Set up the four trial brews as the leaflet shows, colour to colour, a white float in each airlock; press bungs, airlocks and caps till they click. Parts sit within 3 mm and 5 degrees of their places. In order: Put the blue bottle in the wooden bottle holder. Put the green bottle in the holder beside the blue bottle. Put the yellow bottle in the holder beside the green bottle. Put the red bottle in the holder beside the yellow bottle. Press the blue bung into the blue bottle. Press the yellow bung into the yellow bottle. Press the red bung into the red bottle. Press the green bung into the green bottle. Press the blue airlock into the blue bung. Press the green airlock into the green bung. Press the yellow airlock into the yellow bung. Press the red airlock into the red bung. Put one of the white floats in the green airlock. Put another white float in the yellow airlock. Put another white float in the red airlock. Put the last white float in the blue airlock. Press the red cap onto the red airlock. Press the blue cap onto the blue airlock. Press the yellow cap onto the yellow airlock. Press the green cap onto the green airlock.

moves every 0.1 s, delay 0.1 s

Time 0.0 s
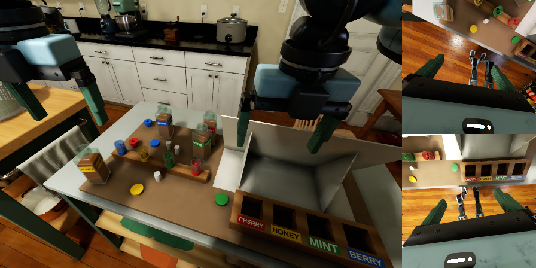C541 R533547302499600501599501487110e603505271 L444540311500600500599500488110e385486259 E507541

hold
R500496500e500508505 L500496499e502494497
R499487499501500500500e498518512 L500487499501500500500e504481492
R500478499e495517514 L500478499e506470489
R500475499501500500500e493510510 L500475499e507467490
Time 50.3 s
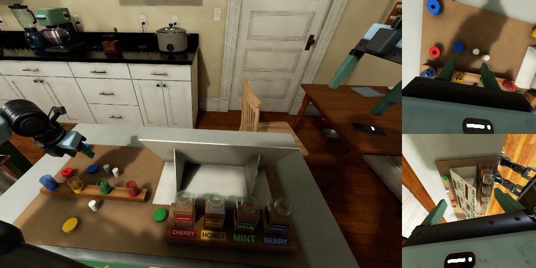C540 R582539332474597498508500400110e610511261 L394606352503594534600499493056e360543265 E515540

L461520546507500500500
L463521548508500500500e512505526
L465521547507500499500
L467519544507500499500
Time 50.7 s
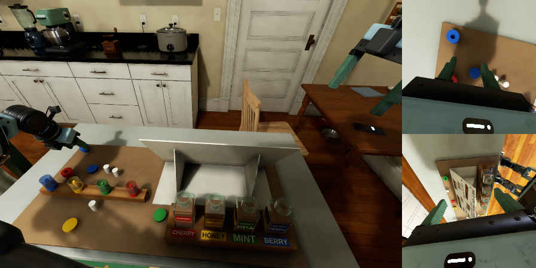C540 R582539332474597498508500400110e610511261 L376614371504590543600499493056e363545273 E515540

L472520536506500500500
L482516526
L492511515
L498506507
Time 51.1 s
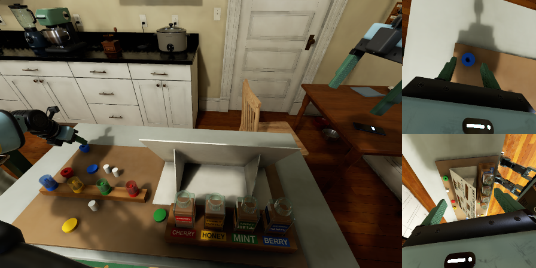C540 R582539332474597498508500400110e610511261 L365622384504587549600500493056e371550284 E515540

hold
hold
hold
L501500501
hold
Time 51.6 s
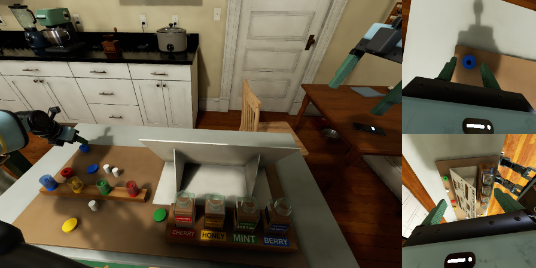C540 R582539332474597498508500400110e610511261 L364623385504587549600500493056e372551286 E515540

L501501502
L502504505
L502510506
L502517505
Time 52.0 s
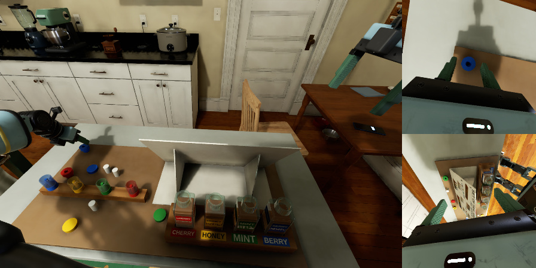C540 R582539332474597498508500400110e610511262 L365624387504587549600500493056e373552288 E515540

L501518504
L500514502
L500509500500500500467
hold
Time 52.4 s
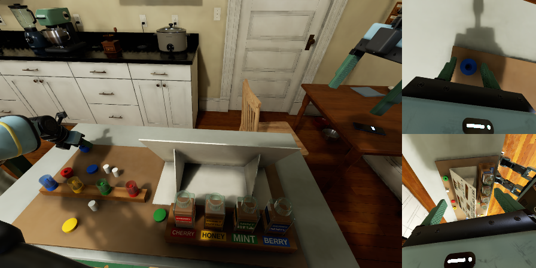C540 R582539332474597498508500400110e610511261 L365631388504587549600500493056e377556290 E515540

L500501500
hold
hold
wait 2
L500493500
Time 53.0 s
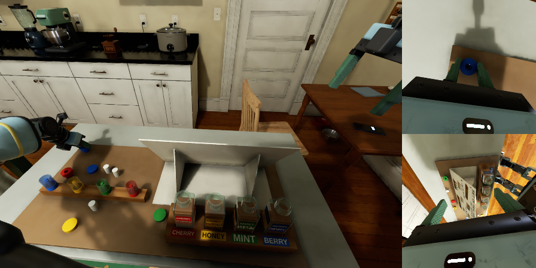C540 R582539332474597498508500400110e610511261 L365631388504587549600500493036e377556291 E515540

L500483500
L502466498
L506453495e485476486
L514446489e482474481
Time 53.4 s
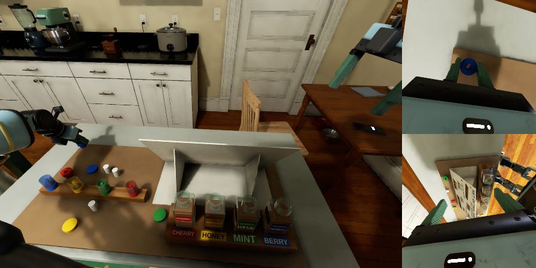C540 R582539332474597498508500400110e610511261 L366621387504587549600500493036e374553288 E515540

L524447483
L534454477500501500500
L542463471500503500500
L549475467
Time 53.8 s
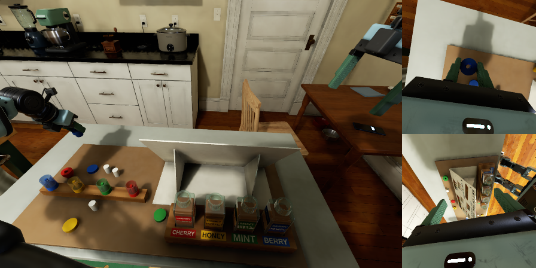C540 R582539332474597498508500400110e610511262 L378600379504587549600500492036e366544279 E515540

L552484464500503499500
L554490463499503499500
L555493463499503499500
L555495463499503500500
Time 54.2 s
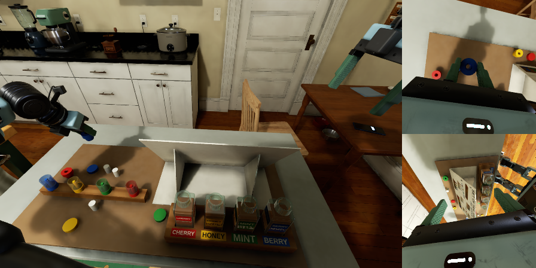C540 R582539332474597498508500400110e610511262 L401593364506587549599500488036e362542270 E515540

L555495463500503500500
L555494464
L556494465499503499500e507496516
L557495466
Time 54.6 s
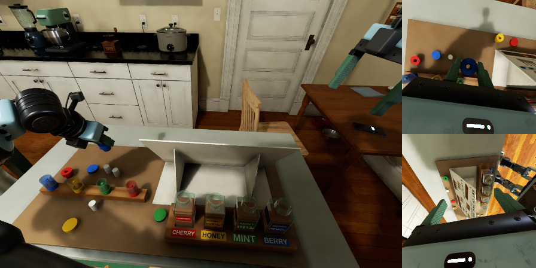C540 R582539332474597498508500400110e610511262 L425590348508587549599500485036e362542271 E515540

L557495468500503500500
L558496469500503500500
L558496470500503500500e532493542
L560496471500503500500e540491546
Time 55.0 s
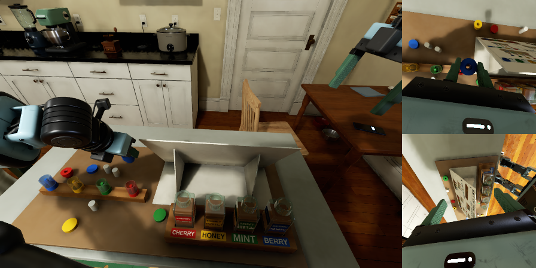C540 R582538332474597498508500400110e610511261 L450587334510587548598499481036e369540283 E515540

L560496473500503500500e549492547
L560497475e557493546
L561498477499502500500e564493542
L562498479500503500500e567493536
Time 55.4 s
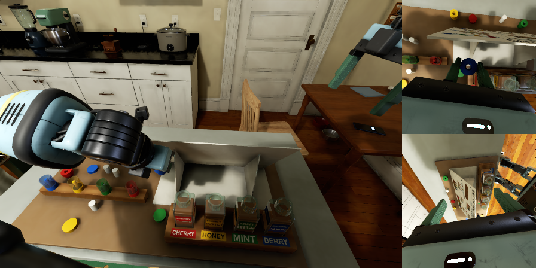C540 R582539332474597498508500400110e610511261 L476586323511587548597500477036e390537304 E515540

L562498481500503499500e570495527
L563499482500502499500e572497520
L564499484500502500500e572497513
L564501485500503500500e570499506
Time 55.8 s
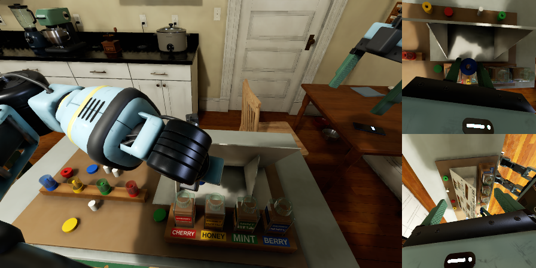C540 R582538332474597498508500400110e610511261 L504585315513587547597499474036e421534316 E515540

L564500486500503499500e565500500
L564499486500503499500e564500494
L563500486501503499500e561500489
L559500487501503499500e555501486
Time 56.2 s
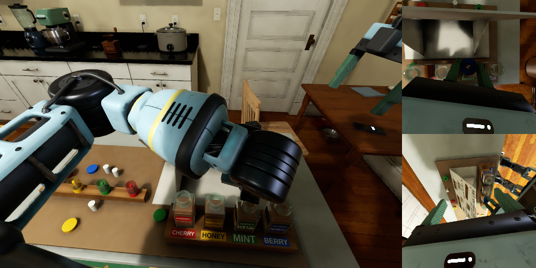C540 R582538332474597498508500400110e610511261 L532585309515587546596499471036e451534317 E515540

L552501489500503500500e546502485
L537502493e532502487
L522501496
L509501499
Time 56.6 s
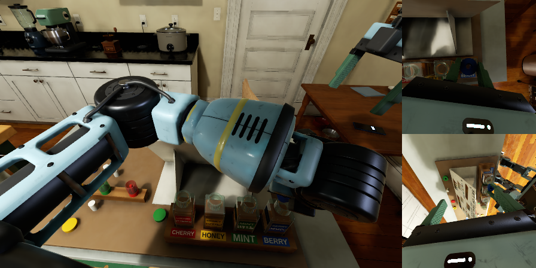C540 R582538332474597498508500400110e610512262 L551586305516587546595500468036e472535311 E515540

hold
L500500501
hold
L500501500
L501505499
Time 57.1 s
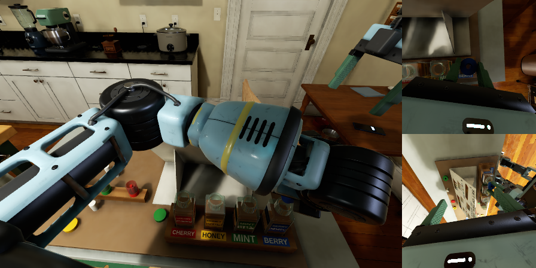C540 R582539332474597498508500400110e610511262 L553587305516587546595499468036e474535310 E515540

L501510498
L501512499
L500513499
L500514500
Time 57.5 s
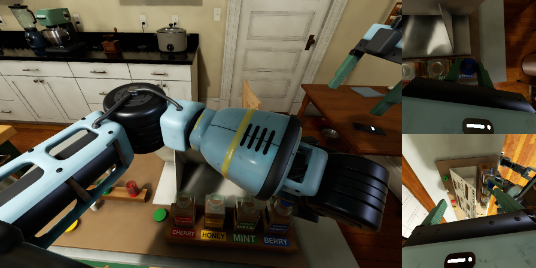C540 R582539332474597498508500400110e610511262 L553590305516587546595500468036e475537310 E515540

L500514500
L500513500
L501511500
L500512500
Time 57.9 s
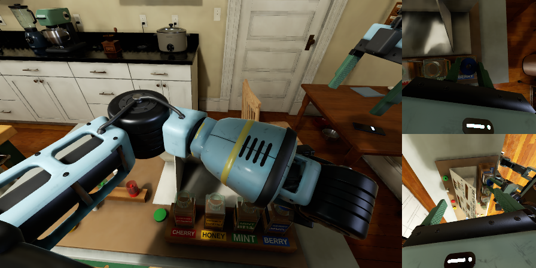C540 R582539332474597498508500400110e610511262 L553595305516587546595499468036e475540310 E515540

hold
hold
hold
L500505500
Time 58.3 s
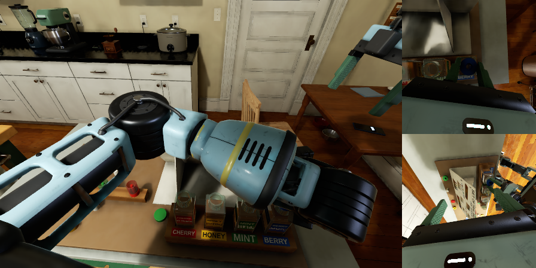C540 R582539332474597498508500400110e610512262 L553596305516587547595499468036e475541310 E515540

L500501500498501501513
L500500500
L500498500
L500497499
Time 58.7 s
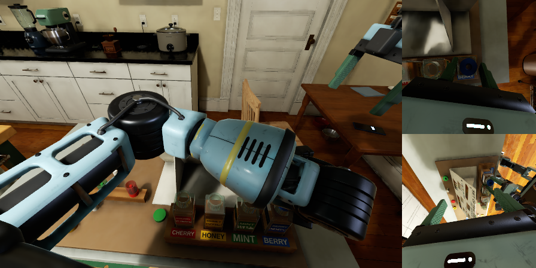C540 R582539332474597498508500400110e610511261 L553596304516587546595499468049e474541310 E515540

L500495500
L500490500e500491500
L500482500500500500507
L499467501
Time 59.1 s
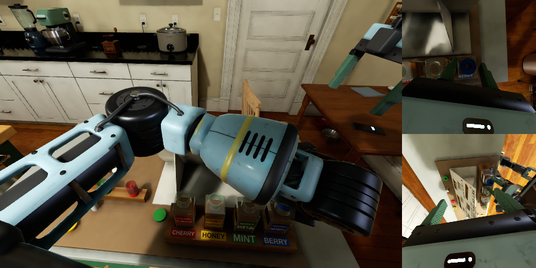C540 R582539332474597498508500400110e610511261 L553592304516587546595499467049e475539309 E515540

L497453504
L494445510e491470500
L490444518499500500500e485468501
L484454532498502501500e475478506
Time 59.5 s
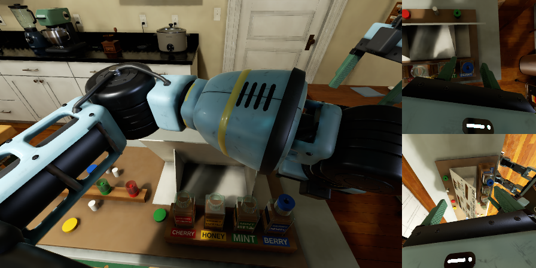C540 R582538332474597498508500400110e610511261 L551571307517587546594499467056e472529310 E515540

L476469544497503502500
L469489551496503502500
L465504552497503501500
L461516549497503501500
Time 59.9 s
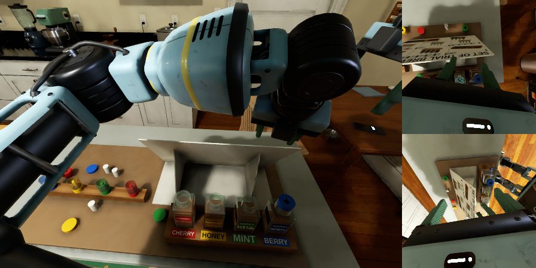C540 R582538332474597498508500400110e610511261 L540560326517590541593499463056e459523313 E515540

L458519545497504501500e454516509
L455522542497504502500e454514505
L453524540496504502500
L453525538496504502500
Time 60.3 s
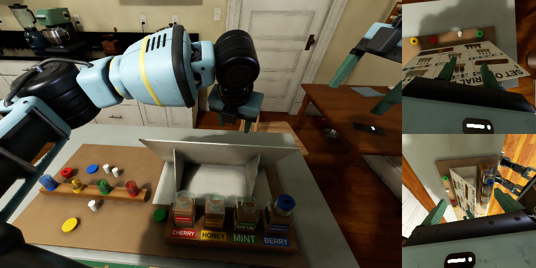C540 R582538332474597498508500400110e610512261 L521569346517592535591499458056e439531318 E515540

L453527536496504502500
L452527535497504502500
L451527534497504502500e468513495
L451527533497504502500e471511494
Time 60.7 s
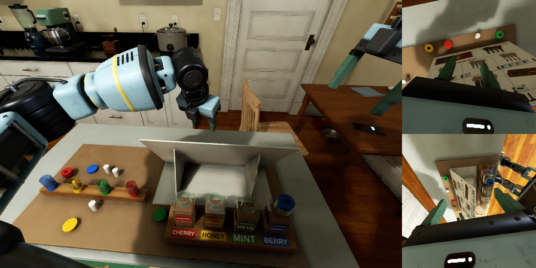C540 R582539332474597498508500400110e610511261 L499581361517594529588499452056e422539317 E515540

L452528533497504502500e476512494
L453531532497504502500e481514494
L455535531496504502500e488515495
L460541528497504502500e494517497
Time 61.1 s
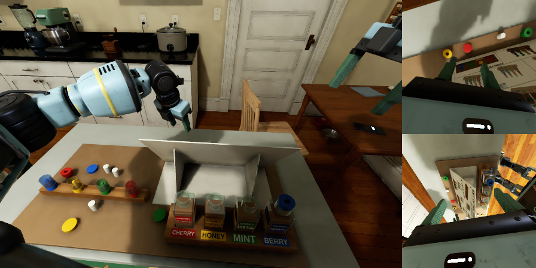C540 R582538332474597498508500400110e610511261 L478594375516596523585499447056e411544314 E515540

L465548524498503502500e498520498
L475551517e501522498
L485548511e503521498
L494537505e504516499
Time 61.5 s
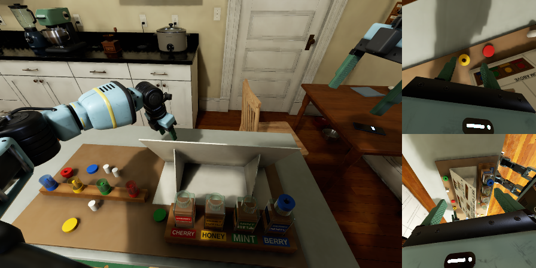C540 R582539332474597498508500400110e610511261 L465615384515597520583499444056e410553313 E515540

L499523501500500500500
L501509500
hold
L500501500
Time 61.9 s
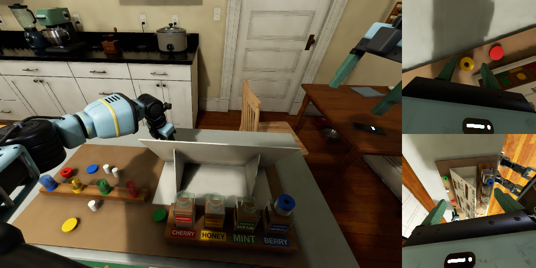C540 R582538332474597498508500400110e610511261 L463623385515597520583499444056e412558313 E515540

hold
L500502500
L498508499
L496515497
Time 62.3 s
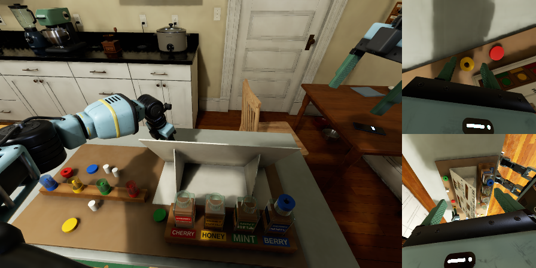C540 R582538332474597498508500400110e610511261 L463624385515597520583499444056e412558313 E515540

L496519498
L499519499500500500467
L500512500
L500504500
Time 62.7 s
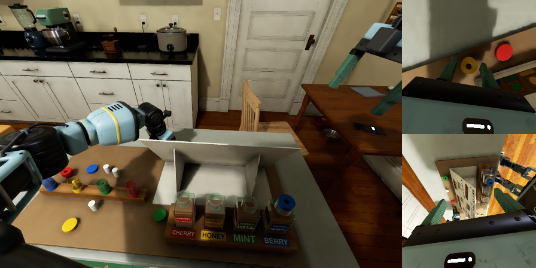C540 R582538332474597498508500400110e610511261 L462632384515597520583499444045e412561312 E515540

L500501500
hold
hold
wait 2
L500493500
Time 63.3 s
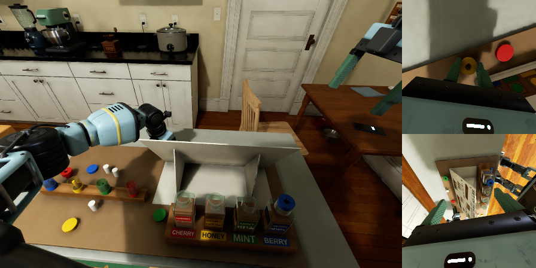C540 R582538332474597498508500400110e610511261 L462632384515597520583499444036e412562312 E515540

L500483499
L500465500
L501451498e491476501
L503441496e491471501
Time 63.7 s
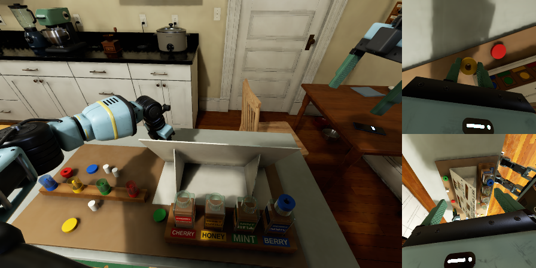C540 R582538332474597498508500400110e610511261 L462622384515597520583499444036e410559312 E515540

L506437494e494471501
L509436490e497472501
L513437487500499500500e499472501
L518440482500497500500
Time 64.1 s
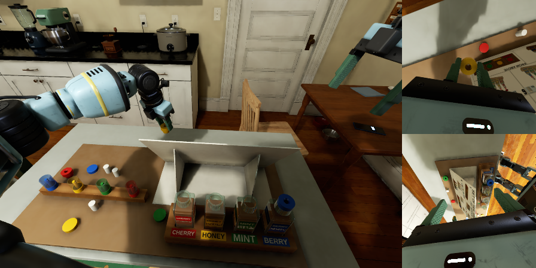C540 R582539332474597498508500400110e610511261 L466594381515597520583499444036e407547312 E515540

L523446476500494500500
L531452469500492500500
L536462463499492500500
L540471458500492500500e518481504
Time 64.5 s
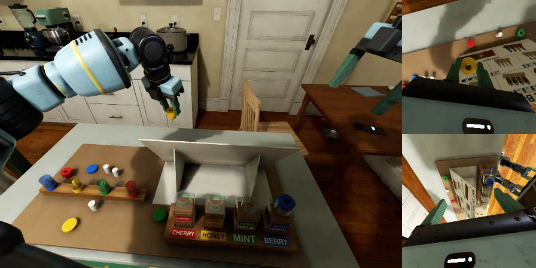C540 R582538332474597498508500400110e610511261 L477572369513597522588499452036e409536313 E515540

L540477454500492500500e518482503
L538481450500492500500e520484503
L535485447499492500500
L531489444499492500500
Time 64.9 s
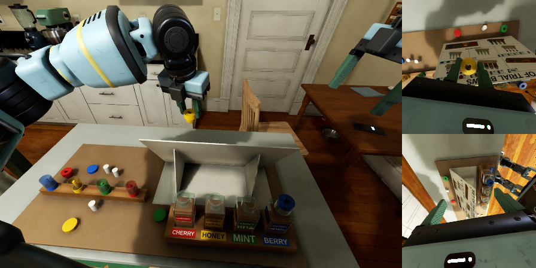C540 R582539332474597498508500400110e610511261 L494562349510597523593499463036e417529315 E515540

L527493441500492500500
L521500439500492500500e520489501
L517509440499492500500e520492501
L513527447499493500500
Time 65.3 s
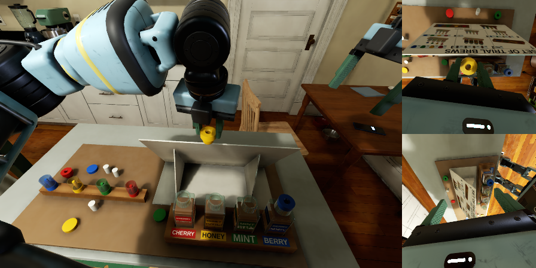C540 R582539332474597498508500400110e610511261 L505560323507597524597499474036e426523315 E515540

L511542458499494499500
L507552473
L503550486
L501538494
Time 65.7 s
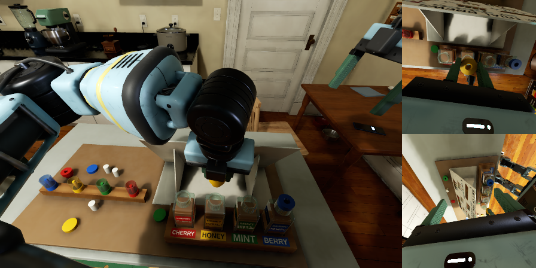C540 R582539332474597498508500400110e610511261 L509578307505597524598499481036e434529317 E515540

L500524497
L500511499
hold
hold
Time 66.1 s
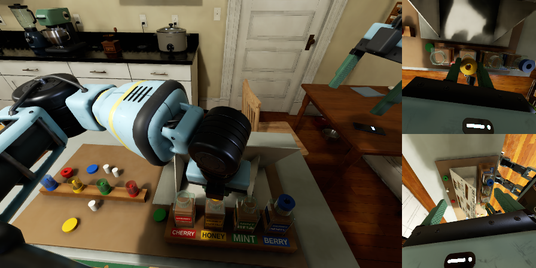C540 R582538332474597498508500400110e610511261 L510587306506597524598499481036e435536318 E515540

L500505502500500501500
L501510503499500501500
L501512502e501503500
L500512501
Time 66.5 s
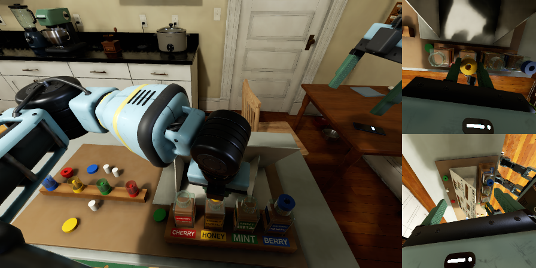C540 R582539332474597498508500400110e610511261 L510590307505597523598500481036e435537318 E515540

L500512500500500500500
L500514499
L500513500
L500511500
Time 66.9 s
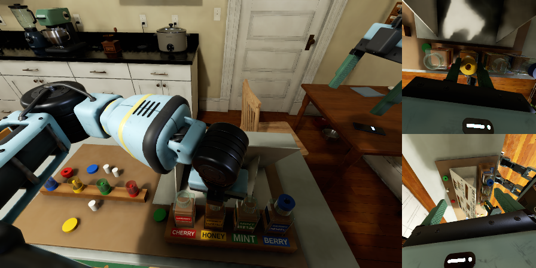C540 R582538332474597498508500400110e610511262 L510595307505597523598500481036e435540318 E515540

hold
hold
hold
hold
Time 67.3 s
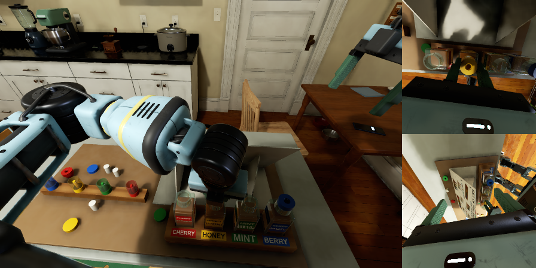C540 R582539332474597498508500400110e610512262 L510596307505597523598499481036e435540319 E515540

L500505500
L500501500499500501513
L500499500
hold
L500497500
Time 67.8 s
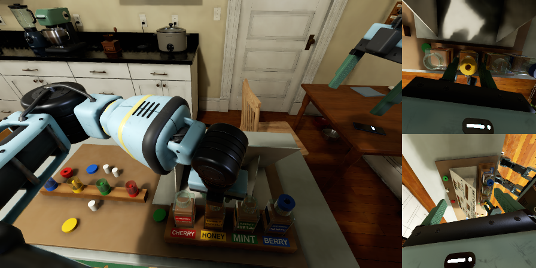C540 R582539332474597498508500400110e610511261 L510595306504597523598500481049e435540318 E515540

L500496500
L500491500
L498486500
L489482502
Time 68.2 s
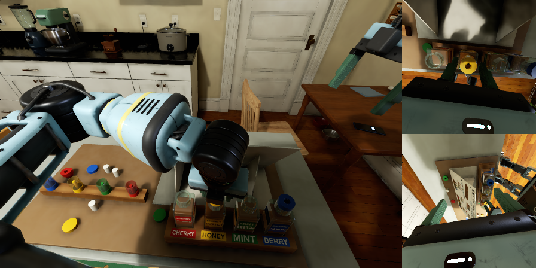C540 R582538332474597498508500400110e610511261 L510593306504597522598500481049e435539318 E515540

L476483505499500500507
L459490508498499500500
L445499510497498500500e442500488
L439503511497498501500e434501482
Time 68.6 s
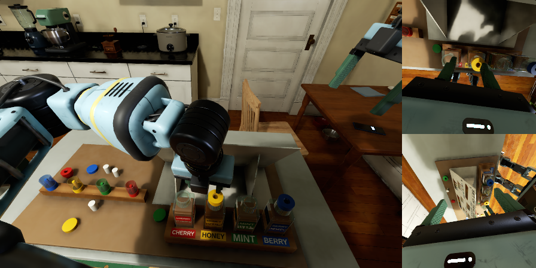C540 R582539332474597498508500400110e610511261 L499587308504598521598500482056e423536317 E515540

L438504511497499501500
L438506511496499501500
L438506512496498501500
L439506512497498501500
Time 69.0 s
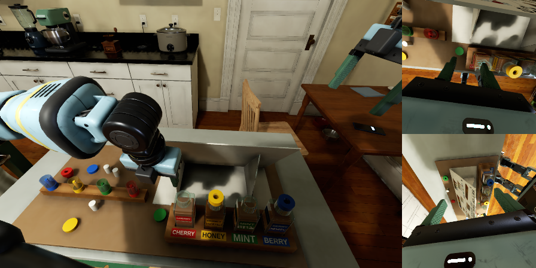C540 R582539332474597498508500400110e610511262 L473589313504598517599499484056e395539306 E515540

L439507513497499501500
L439509515497499501500
L440510516497498501500
L441511517497498501500
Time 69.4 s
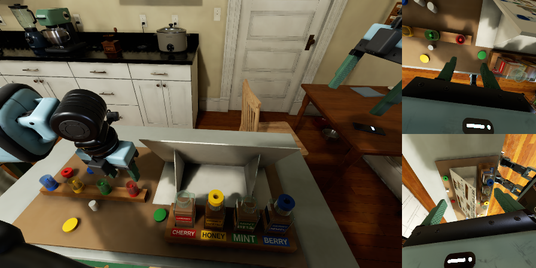C540 R582539332474597498508500400110e610511262 L446592319503599512599499486056e372542287 E515540

L442512519497499501500
L442514520497499501500
L443516521497498501500
L444517522497498501500
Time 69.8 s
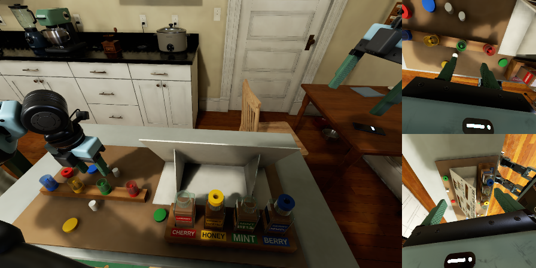C540 R582539332474597498508500400110e610511262 L420597327502600508599499488056e362543271 E515540

L445518524497499501500
L446520525497499501500
L447521526498499501500
L448523526497498501500
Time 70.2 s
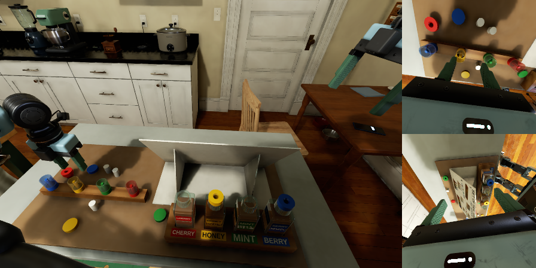C540 R582539332474597498508500400110e610511262 L395605336501600503600499490056e360544267 E515540

L450526525497498501500
L458529522498499501500e509504519
L467530519
L480524513500500500500
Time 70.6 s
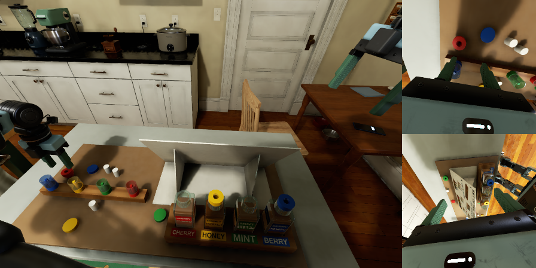C540 R582539332474597498508500400110e610511261 L373616346500600498600500493056e363546273 E515540

L492518505
L499509502
L501503501
hold
